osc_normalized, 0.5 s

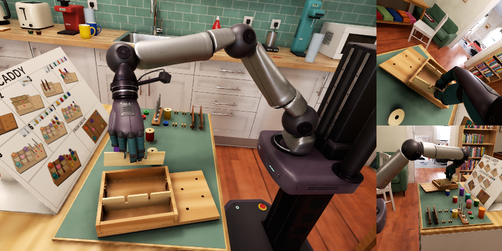R 604 190 952, -1 5 -100, -18 98 6, 0, tips 15 39 125, 23 54 125, 7 54 126, -10 43 56, -22 41 51. Base. Camera 551 626 1310, -13 -84 -52, -99 10 10

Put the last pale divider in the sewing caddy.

[0.005, 0.001, -0.065, 0.000, 0.000, 0.000, 1.00, 0.001, -0.008, 0.003, 0.000, 0.000, 0.000, 0.003, 0.006, 0.003, 0.002, -0.008, 0.009, -0.003, 0.000, 0.006, 0.000, 0.000, 0.000]
